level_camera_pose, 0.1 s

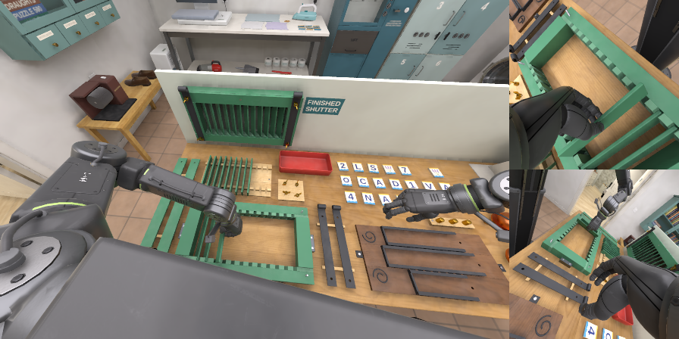R 398 457 162, 0 100 0, -97 0 26, 40, tips 13 13 104, 20 66 105, 5 66 105, -8 34 56, -18 33 50. L -107 618 164, -55 84 2, -83 -55 7, 3, tips 13 -31 104, 20 -47 106, 6 -47 105, -9 -35 47, -18 -35 43. Base. Camera 690, 0 82 57, 100 0 0
R599614291500600500403500526040t500500500i500500500m500500500r500500500l500500500 L473654291445584502417445507003t500500500i500500500m500500500r500500500l500500500 B500500500

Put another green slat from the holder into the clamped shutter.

L473656291440580504421439508000t502488496i499506498m499506497r500501501
